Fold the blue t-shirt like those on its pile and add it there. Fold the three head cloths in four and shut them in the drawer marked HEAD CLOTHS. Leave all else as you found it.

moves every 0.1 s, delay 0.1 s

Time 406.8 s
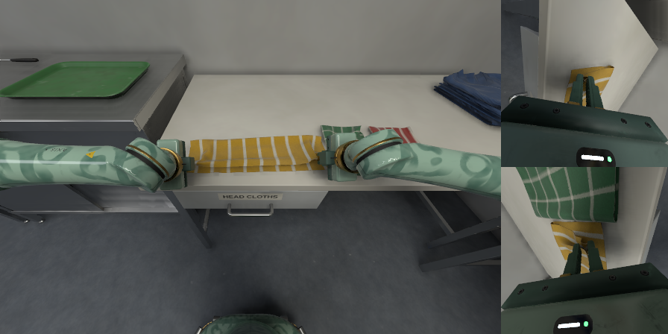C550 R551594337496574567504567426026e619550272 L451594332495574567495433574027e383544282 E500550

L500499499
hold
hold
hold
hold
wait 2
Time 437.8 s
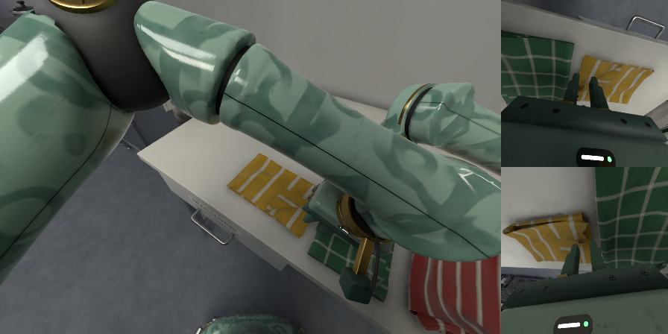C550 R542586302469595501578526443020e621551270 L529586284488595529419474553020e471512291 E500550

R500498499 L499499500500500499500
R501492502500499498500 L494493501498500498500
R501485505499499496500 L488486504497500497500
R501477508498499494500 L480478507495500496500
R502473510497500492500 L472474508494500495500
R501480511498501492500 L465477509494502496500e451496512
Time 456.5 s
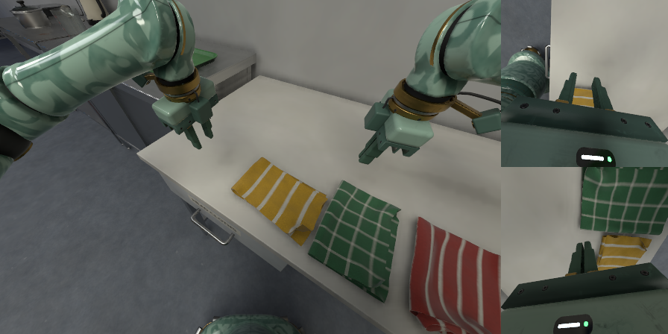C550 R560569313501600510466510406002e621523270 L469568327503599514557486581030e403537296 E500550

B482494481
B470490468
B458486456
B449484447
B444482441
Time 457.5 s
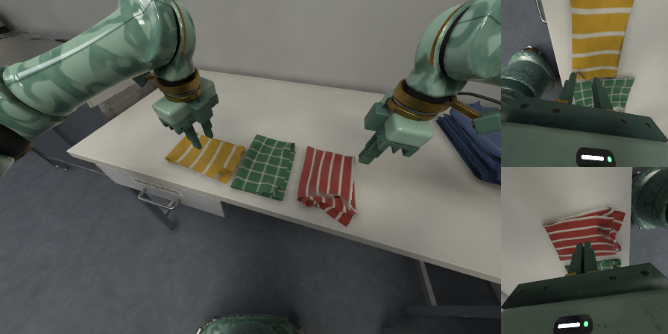C550 R560569313500599510466510406002e622524266 L469568328503599514557487581030e405537296 E500550

B473491472
B487495485
hold
hold
hold
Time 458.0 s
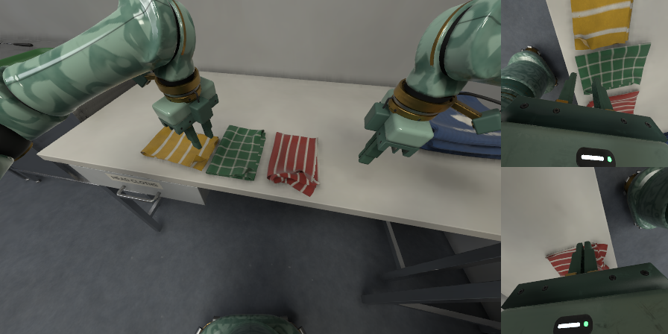C550 R560569313501600510466509406002e620523270 L469568327503599514557487581030e403537296 E500550

hold
hold
hold
L495502504500500500493
L490504508
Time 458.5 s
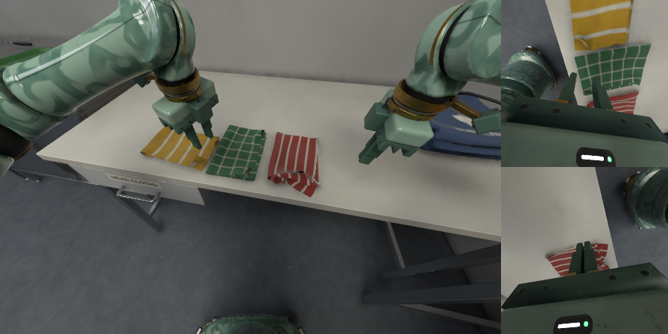C550 R560569313501600510466510406002e620523270 L468568328503599514557487581030e402538296 E500550

L484509513500501500500
L480514517500501501493
L479517518500501501500
L481520517500501500494
L483522515500501500500
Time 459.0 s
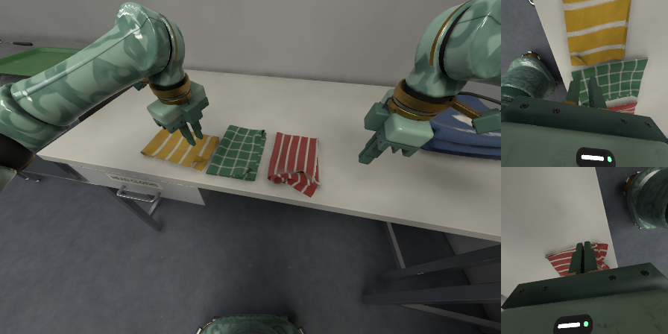C550 R560569313501600510466510406002e620523270 L459575336503599513558487580010e399546294 E500550

L486525514500501501497
L490527512
L492528510
L495523507501500500500e502522496
L497517504
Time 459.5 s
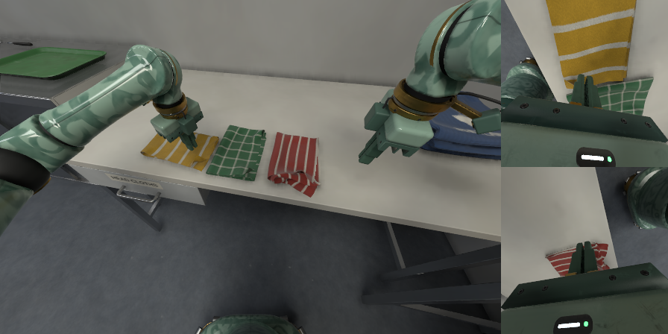C550 R560569313501600510466510406002e620523270 L453589343503599513559488580004e399557291 E500550

L499509502
hold
hold
hold
L501502497
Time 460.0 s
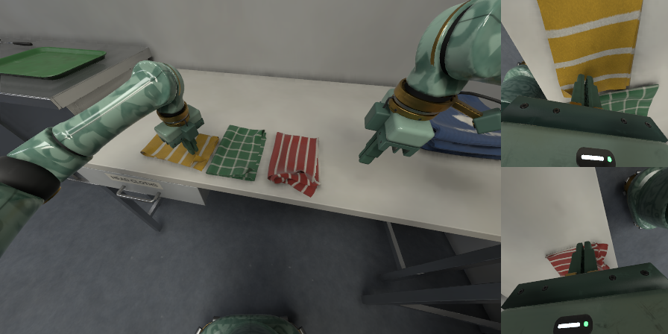C550 R560568313501600510466510406002e620523270 L453593344503599513559488579004e399559291 E500550

L503505495
L505506491
L507505487
L508503485
L508502484
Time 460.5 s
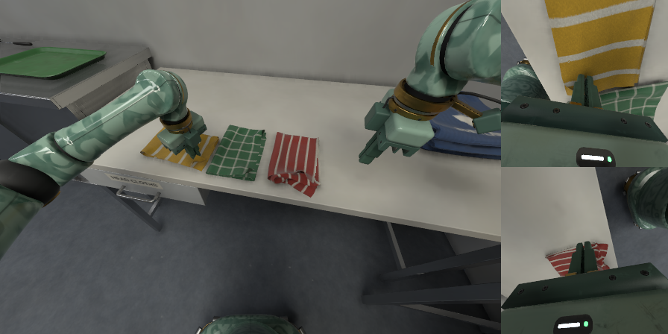C550 R560568313501600510466510406002e620523270 L456595339503599514559487579004e398560290 E500550

L509500484
L509500483
L508499484
L508497485500501500497
L506492487
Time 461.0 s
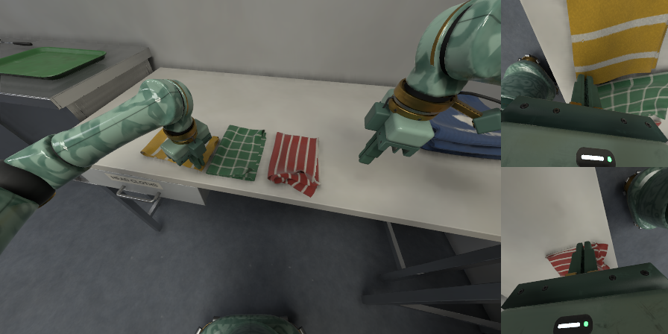C550 R560568313501600510466510406002e620523270 L460595330503599514560487579004e397560290 E500550

L505487490500500500500
L503487494500499500506
L502490496
hold
L500497499
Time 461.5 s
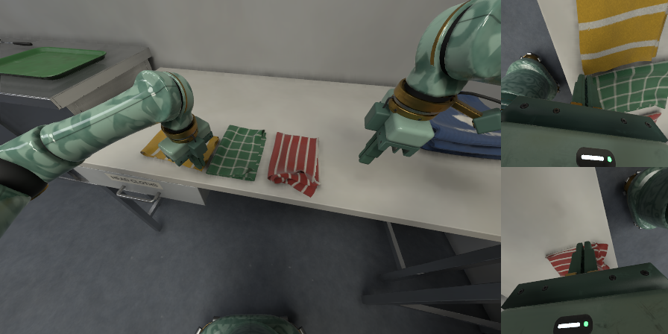C550 R560568313501600510466510406002e620523270 L462590327503599514559487579002e397555291 E500550

hold
hold
L500500500
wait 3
L506495501
L513491502
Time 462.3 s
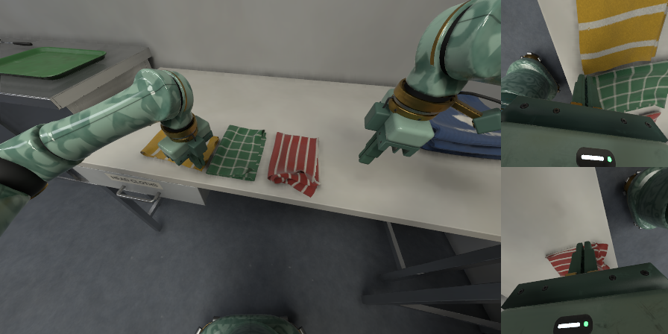C550 R560568313501600510466510406002e620523270 L462590327503599514559487580002e398554292 E500550

L523489504500501500500
L530489506e527495514
L534493507
L535499507
L533506507
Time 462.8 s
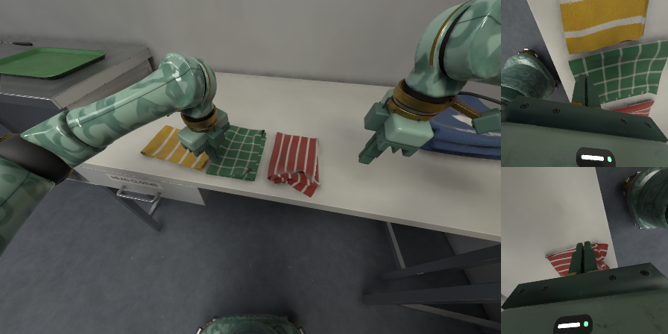C550 R560569313501600510466510406002e620523270 L476586331503599513560488579002e412552299 E500550

L530512507501500499500
L524514505
L516512503
L508506501
L502502500
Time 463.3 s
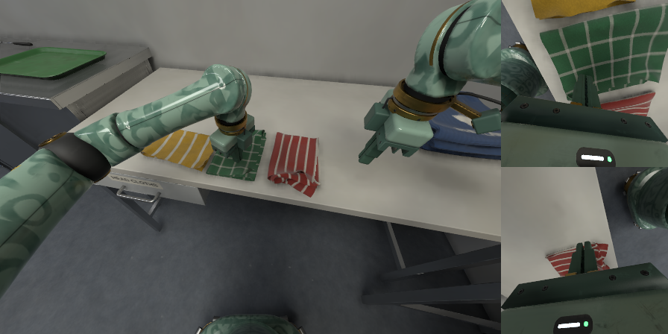C550 R560569313501600510466510406002e620523270 L489592334503599514560487579002e422556301 E500550

hold
hold
L501503498
L503506496
L505508493
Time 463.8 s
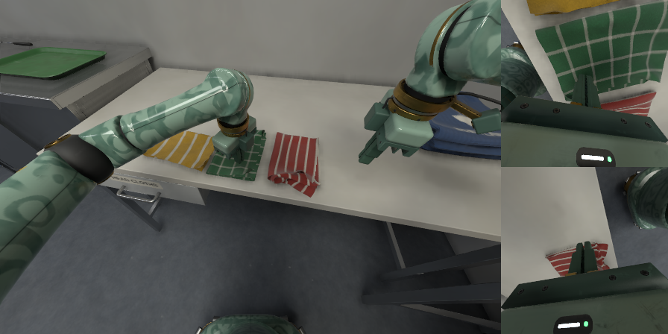C550 R560569313501600510466510406002e620523270 L489593334503599514560487579002e422557300 E500550

L507507491500499501500
L508505489
L510502487500500500500
L510500486e506503500
L510499486
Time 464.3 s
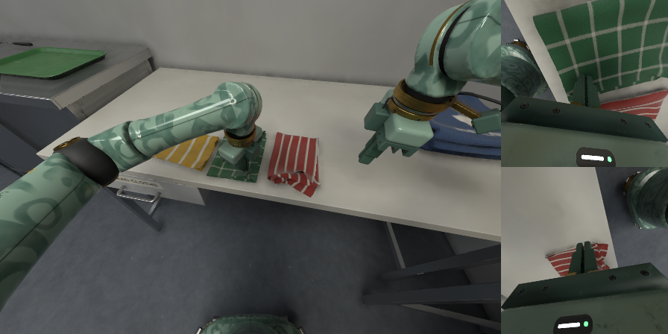C550 R560569313501600510466510406002e620523270 L493596328503599514560487579002e425558300 E500550

L510500486
L510500486
L510497487
L509493488
L506488492
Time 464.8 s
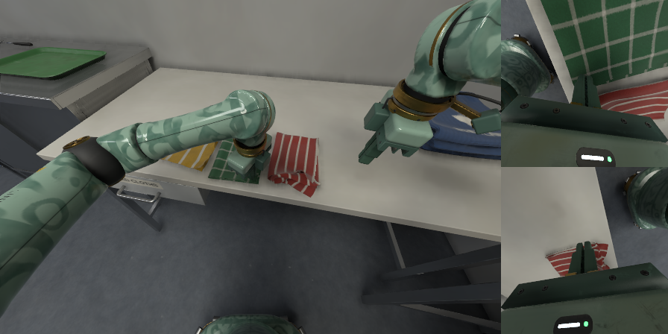C550 R560569313501600510466510406002e620523270 L499595321503599514560487579002e428556301 E500550

L504486494
L502487496
L501490497
L501494499
hold
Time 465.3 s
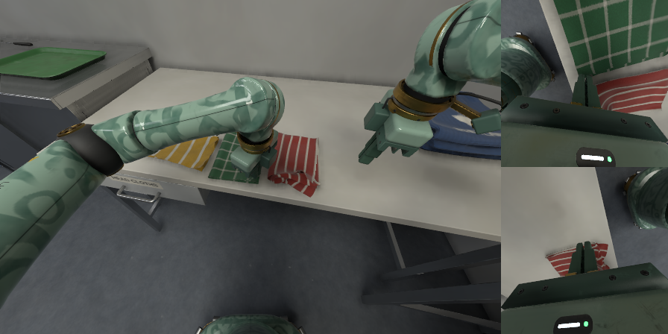C550 R560569313501600510466510406002e620523270 L500590319503599514560487579002e429551302 E500550

hold
hold
R498501498500501501500 L502494503500500500524
R495504497500502501500 L506488507
R491509495499504502500 L511481512
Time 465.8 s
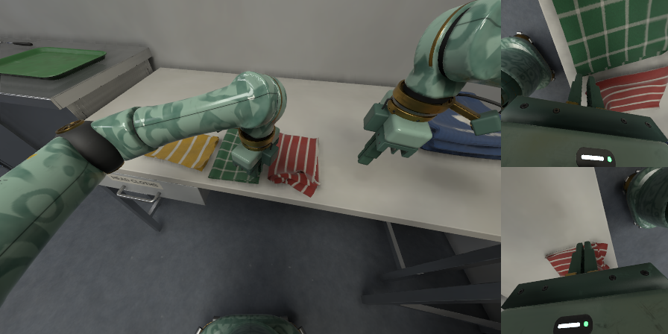C550 R559570312500600510465509407002e620524270 L502587321503599514560487579026e431549303 E500550

R486513494499506503500 L514479516
R482516494499507503500 L517482519499500499500
R478519495498508503500 L519488521e524498500
R475520496498509503500 L520497520497500497500
R473520497498509503500 L520505519495501494500
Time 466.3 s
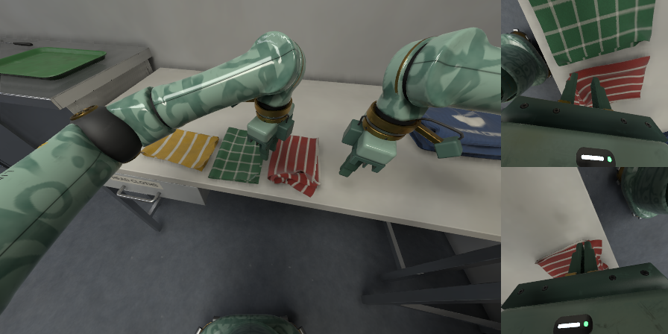C550 R549579310496600507452504412002e616526276 L511580331504599510559489580026e443545303 E500550

R472519498499509503500 L518512517495501494500
R473518499499508503500 L516517514495500494500
R478515499499506502500 L513517511496500495500
R484510500499505501500 L509514508498500497500
R492504499 L505508503500500498500
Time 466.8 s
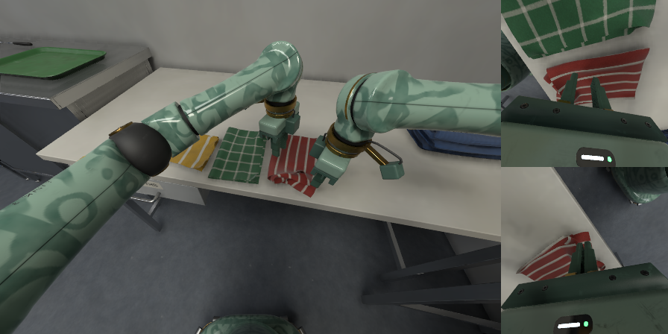C550 R536588310494600505441500419002e608529284 L519587338513599501559491580026e452551301 E500550

hold
R500499499
L499500500
R500500500 L499501500
R500503500 L500503500
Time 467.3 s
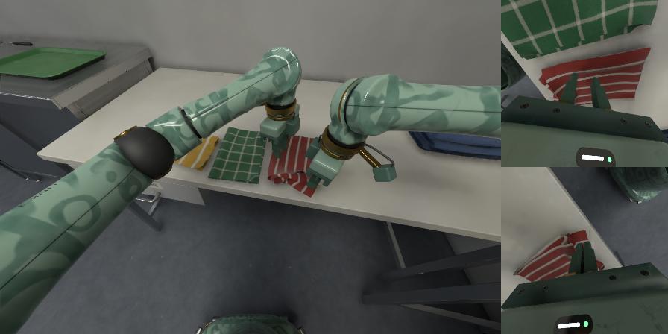C550 R536588309493600505440500420002e608529285 L519588338514599502559490580026e452552301 E500550

R501508501 L500507499
R502513501 L500513499
R503516501 L500516500
R503514501 L500514500
R502510501500500501500 L500510499
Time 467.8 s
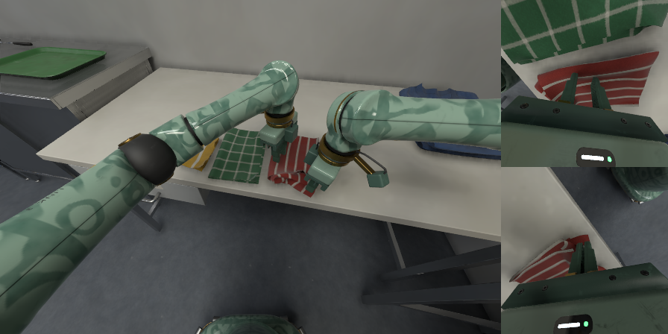C550 R537595310493600505440500420002e609534285 L519595338514599502559490580026e452556300 E500550

R501505500 L499505499
hold
hold
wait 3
L501499499
hold
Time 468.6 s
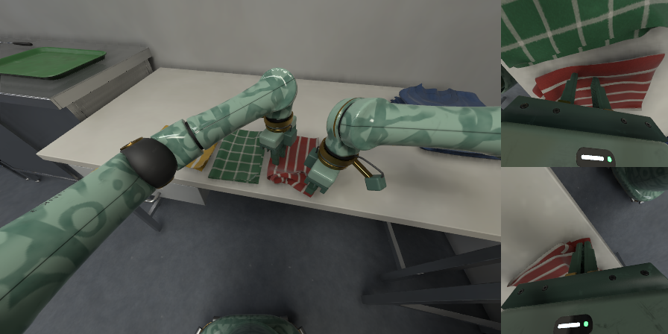C550 R537596310493600505440500420002e609535284 L519596338514599502559490580026e452557300 E500550

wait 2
L500501499
L500503499
L500505500
L500504500
hold
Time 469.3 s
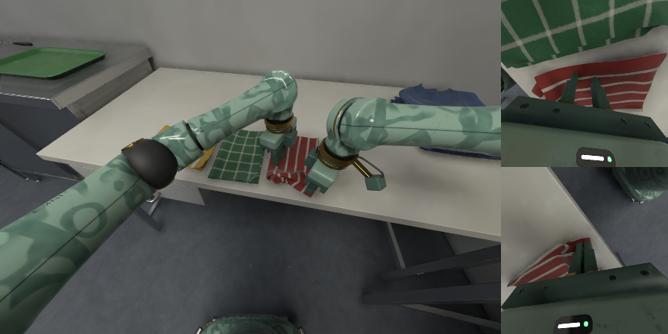C550 R537596311493600505440500420002e609535285 L519597338514599502559490580026e452558300 E500550

L500503500
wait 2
R500501500 L500502500500500500500
R500504500
R500505500 L500501499
R500503500
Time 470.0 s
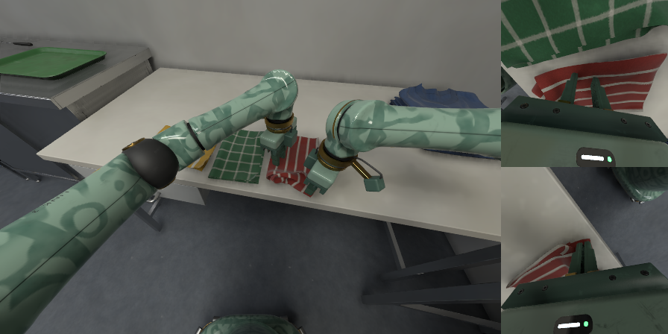C550 R537597311493600505440500420002e609536285 L519597338513599502559491580026e452558300 E500550

hold
R500501499
R501501499
R503501499
R505501499
R507500499
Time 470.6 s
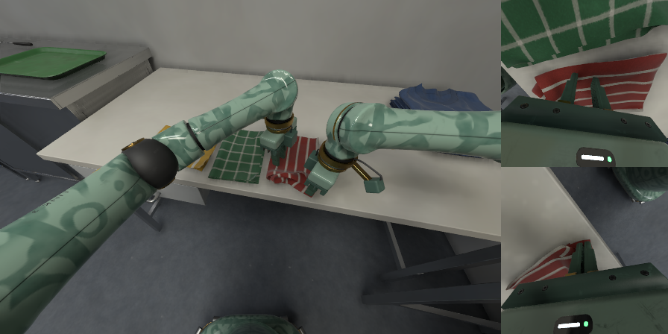C550 R538598310493600505440500420002e610536284 L519597338514599502559490580026e452558300 E500550

R508501499 L500502500
R509501499
R508501499
R508501499 L500501500
R507501499
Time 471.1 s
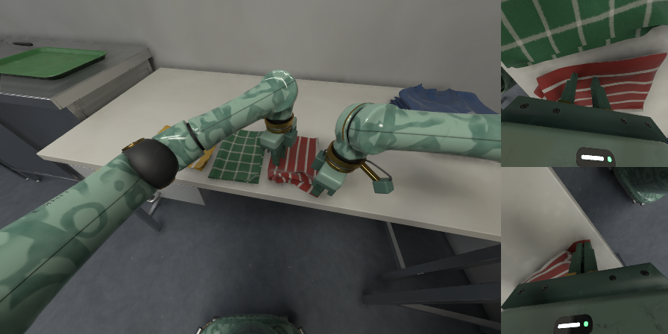C550 R542598310492600505440500420002e613537281 L519597338514599502559490580026e452558300 E500550

R506501499
R504501499
hold
hold
hold
R501495499
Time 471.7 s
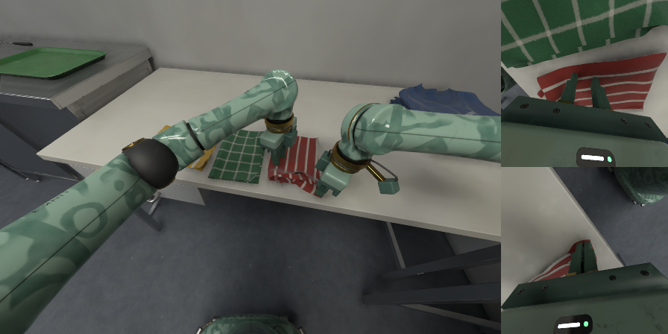C550 R544598310493600505440500420002e614537280 L519597338514599502559490580026e452558300 E500550

R502488499
R502480500
R500476502
R495478510
R492483517500500499500
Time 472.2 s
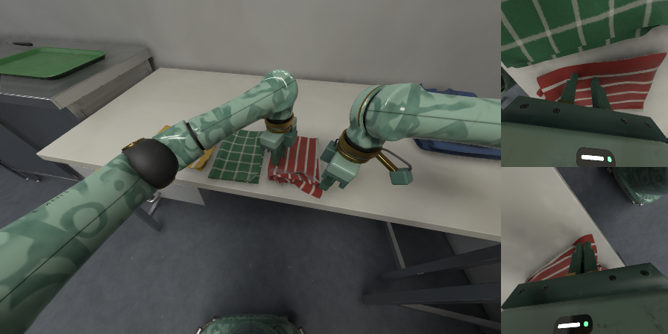C550 R544589312492600505440500420002e614531280 L519597338514599502559490580026e452558300 E500550

R492490517 L499502500
R494495513
R496498507
R498499502
hold
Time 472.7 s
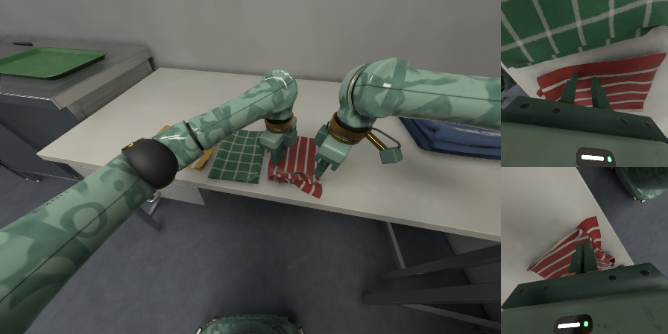C550 R541586317493600505440500420002e610530283 L519597338514599502559490580026e452558300 E500550

hold
R496500503
R492502506
R488505508
R487509509
R491515507
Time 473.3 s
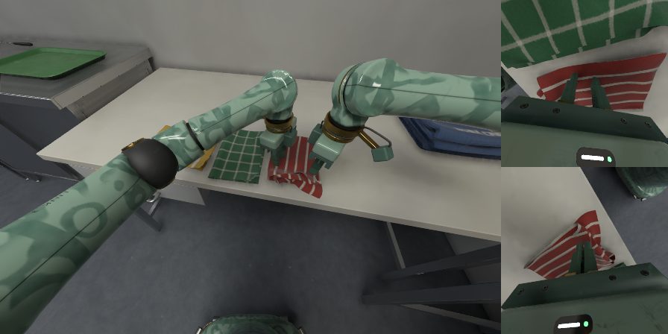C550 R537587320493600505440500420002e605531287 L519597338514599502559490580026e452558300 E500550

R497520503
R500518500501500501500 L500501499
R502512499
R501506499
hold
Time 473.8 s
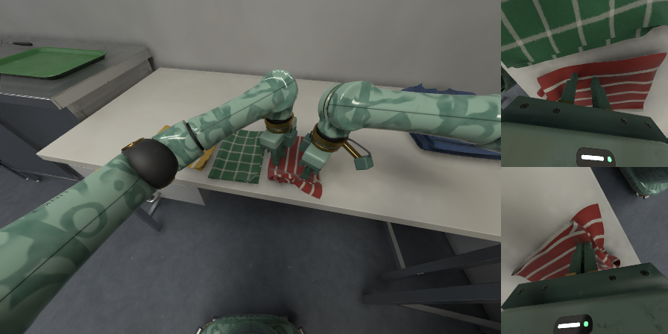C550 R536595321493600506440500420002e605535287 L519597338514599502559490580026e452558300 E500550

hold
L500502500
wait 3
R500501500
R500503500 L500501499
hold
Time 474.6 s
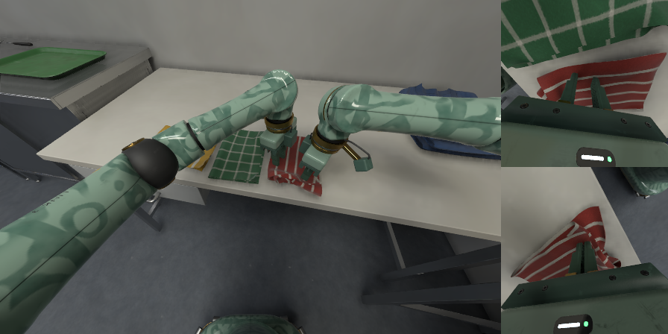C550 R536596321493600506440500420002e605536288 L519597338514599502559490580026e452558300 E500550

R501501499
R502500498
R504500498
R506500497
R507500496
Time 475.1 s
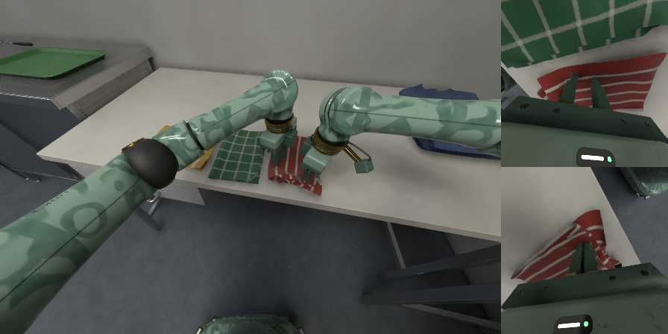C550 R537597321493600506440500420002e607536286 L519597338514599502559490580026e452558300 E500550

R508500496
R507501496
R507501496
R507500496
R506500496
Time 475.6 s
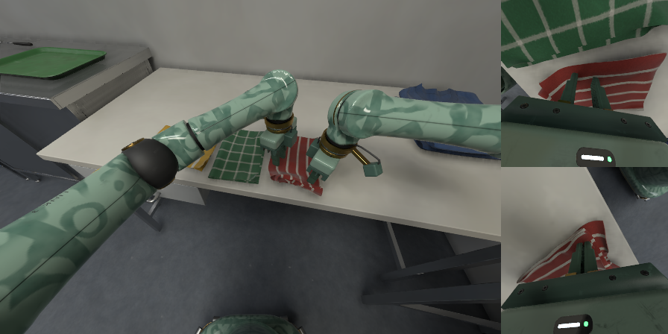C550 R541597319493600506440500420002e610536284 L519597338514599502559490580026e452558300 E500550

R504501497
L499502500
R501500499
hold
L500501500
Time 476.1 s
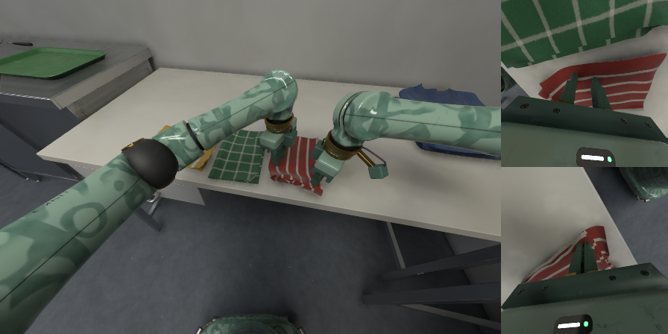C550 R543597318493600506440500420002e611537283 L519597338514599502559490580026e452558300 E500550

hold
hold
R501490500 L499491500
R502473500499500499500 L499474500
R502471499 L500471500
R500485499 L500484499
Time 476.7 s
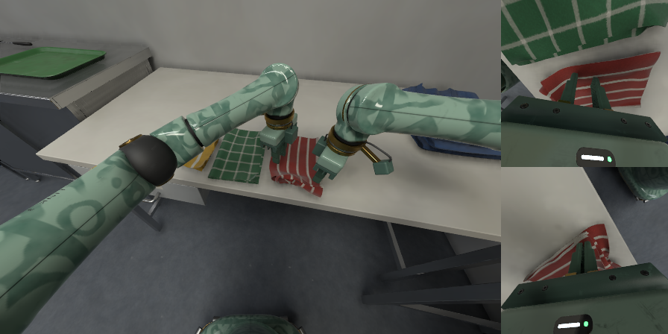C550 R543590318493600505440500420002e611532282 L519590338514599502559490580026e452553301 E500550

R500497500
hold
L500499499500500500514
R502497498501499500500 L494497498501499500500
R505495497501498500500 L486494497501498501500
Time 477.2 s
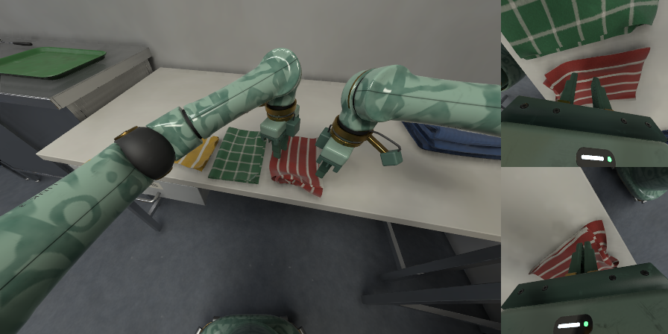C550 R543588318493600505440500420002e611531282 L519588338514599502559490580040e451552301 E500550

R509491495501496499500 L475490496502497501500
R512487493501494499500 L466485495502496501500
R514485492502492499500 L459484494502495501500
R514485493502492499500 L457485493502494501500
R514487493502492498500 L457487493502494502500
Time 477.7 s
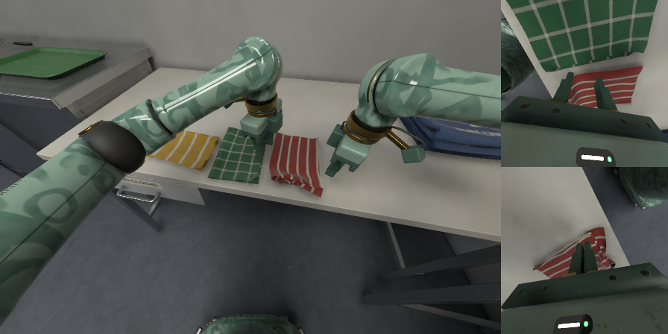C550 R549582315494600507449503414002e617529276 L503582336512599507553487584040e431549303 E500550

R513487493502492498500 L456487493502495502500
R513487494502492498500 L456489493502495502500e458494492
R512488495502492499500 L455491493503494502500e460496490
R511489495502492499500 L455493493502494502500
R510490495501492498500 L455494493502495502500
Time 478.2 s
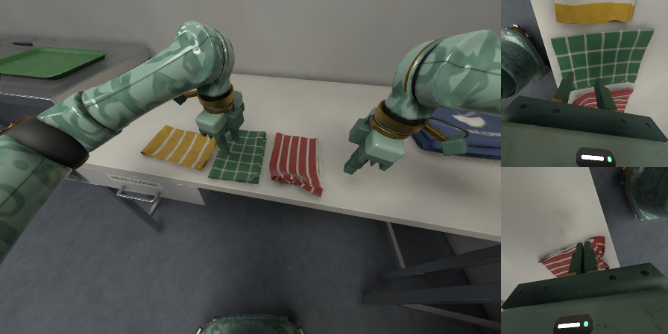C550 R556576312495599511463508408002e622528270 L479577332509599514544484588040e409546299 E500550

R508490497501492498500 L455496493502495501500
R507492498501494498500 L455499493502495500500
R507493498501495499500 L455500493502496500500
R507493498501496499500 L455501494502496500500e465507475
R506494498500496499500 L455502494502496500500
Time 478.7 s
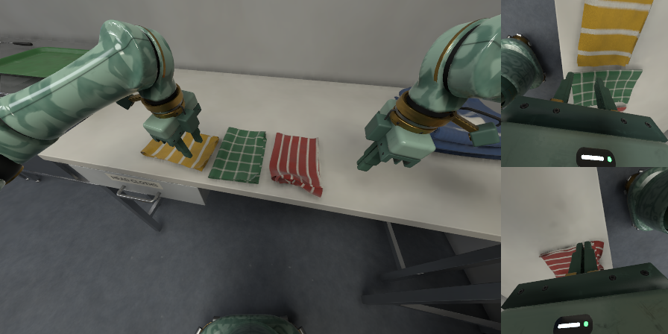C550 R561571311496599512474511404002e624527266 L456576329507598519537480591040e389547287 E500550

R505495498500496498500 L455504493502496500500
R505494498501497498500 L455504493502497499500
R505494498501497499500 L455504493502497499500
R505495498500496499500 L455505493502496500500
R505495499500496499500 L456506493501496500500
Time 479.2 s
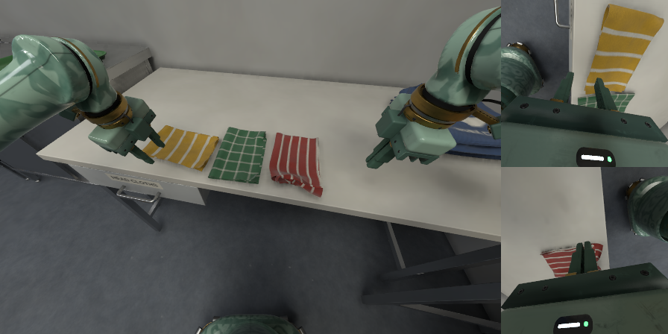C550 R563568310498599513481512403002e625526264 L432578325507597523530476592040e373549269 E500550

R505495499501496499500 L456508493502496499500
R505495499501496499500 L456509494502496499500
R504496498500496498500 L457510493502496499500
R503496499500495498500 L458512493503495499500
R502496500501495498500 L462516493506495499500
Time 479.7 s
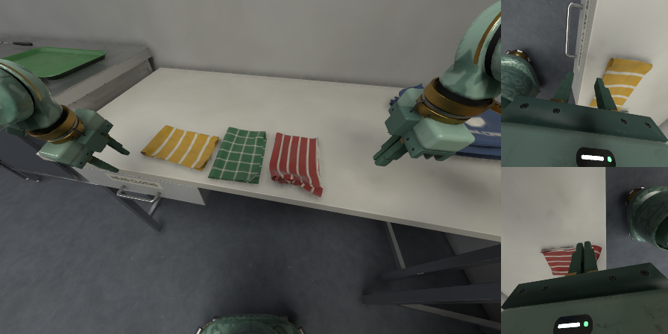C550 R566566309499599513489513401002e625526263 L408583322507596528523472593040e362547248 E500550

R501496500501496499500 L469519493510497498500
R500497499500497499500 L476525492513498497500
R500497499500497500500 L482531491515499497500
R500498500500497500500 L486536490516500497500
R500499500500498500500 L490538490517500497500
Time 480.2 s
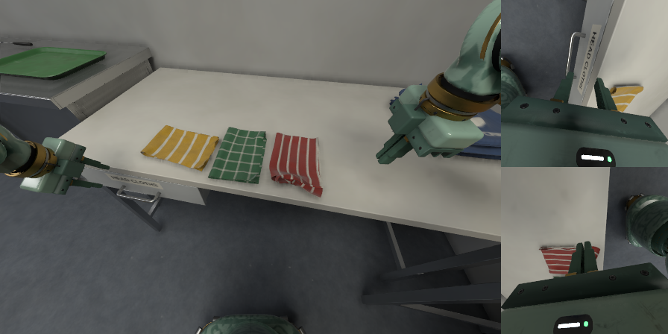C550 R566565309500599514496514401002e625526263 L394596318509588547517452586040e359533227 E500550

R500499500500498499500 L496536492516500497500
L500531495514500497500
R500499499500499500500 L503528497514500497500
R500499499 L506525499513500497500
L508523500512500497500
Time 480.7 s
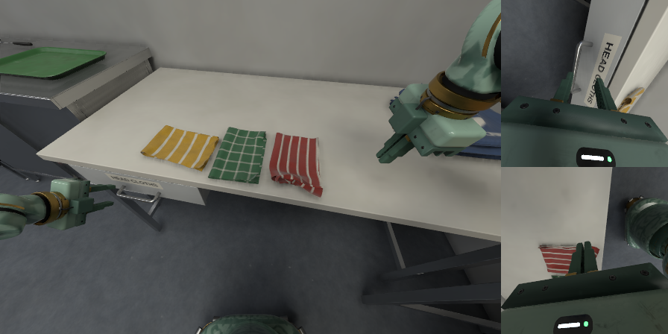C550 R566564309500599514499514401002e625525263 L393614315514571569514430570040e358535225 E500550

R500499500500499500500 L508521501511500498500
L508518501510500498500
L508514501509500498500
hold
L502501500
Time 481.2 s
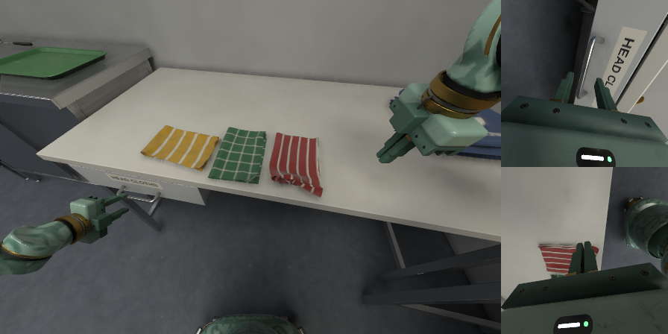C550 R566564309500599514500514401002e625525263 L397624316516558580511418557040e359542229 E500550

hold
hold
L501501503501500500493
L502504507
L502507512501501500497
